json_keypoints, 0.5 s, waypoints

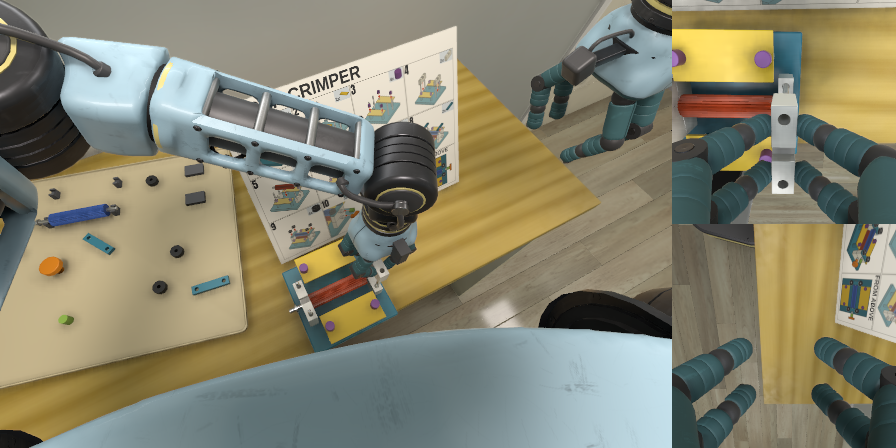R 323 -343 305, 0 0 -100, 97 24 0, 40, tips 19 -28 131, 19 28 131, -19 28 131, -19 -28 132. L 278 -114 130, 0 0 -100, 23 -97 -1, 10, tips 19 13 130, 19 -13 130, -19 -14 130, -19 13 130. Base. Head -13 63. Camera 114 -17 601, 44 -10 -89, -22 -98 0
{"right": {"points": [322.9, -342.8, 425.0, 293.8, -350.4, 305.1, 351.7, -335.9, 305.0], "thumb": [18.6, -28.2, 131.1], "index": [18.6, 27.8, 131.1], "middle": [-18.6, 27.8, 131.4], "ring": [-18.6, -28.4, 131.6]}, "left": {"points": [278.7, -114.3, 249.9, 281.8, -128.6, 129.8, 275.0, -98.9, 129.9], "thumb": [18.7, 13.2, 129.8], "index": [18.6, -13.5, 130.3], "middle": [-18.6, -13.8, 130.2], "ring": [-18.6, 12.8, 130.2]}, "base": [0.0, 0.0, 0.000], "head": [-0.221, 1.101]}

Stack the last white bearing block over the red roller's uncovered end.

{"right": {"points": [323.0, -342.2, 425.2, 294.0, -349.7, 305.2, 351.8, -335.3, 305.1], "index": [18.6, 27.9, 131.0], "middle": [-18.6, 27.9, 131.3], "ring": [-18.6, -28.5, 131.6]}, "left": {"points": [278.9, -114.9, 232.1, 281.2, -124.6, 112.1, 276.4, -105.2, 112.1], "thumb": [18.7, 2.9, 125.7], "index": [18.6, 4.1, 122.2], "middle": [-18.6, 4.1, 121.9], "ring": [-18.6, -3.6, 122.5]}, "base": [0.0, -0.3, -0.001]}
